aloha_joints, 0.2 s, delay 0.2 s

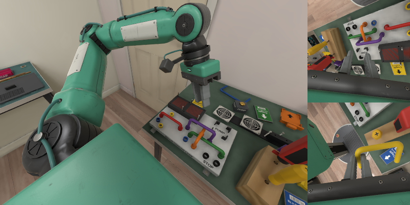R joints 123 63 -85 132 -44 85 9, 333 -181 264, -10 37 -92, 90 -36 -24, 10. L joints 108 52 -78 128 119 -79 52, 400 116 228, 0 -42 -91, 48 80 -37, 26. Torso joints 483. Base. Camera 113 54 476, 51 48 -71, 68 -73 0
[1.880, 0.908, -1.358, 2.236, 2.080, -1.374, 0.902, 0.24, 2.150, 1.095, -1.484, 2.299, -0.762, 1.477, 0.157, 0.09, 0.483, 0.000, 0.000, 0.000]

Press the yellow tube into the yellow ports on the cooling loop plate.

[1.907, 0.875, -1.361, 2.219, 2.106, -1.252, 1.201, 0.24, 2.068, 0.906, -1.470, 2.328, -0.907, 1.170, 0.055, 0.00, 0.484, 0.000, 0.000, 0.000]
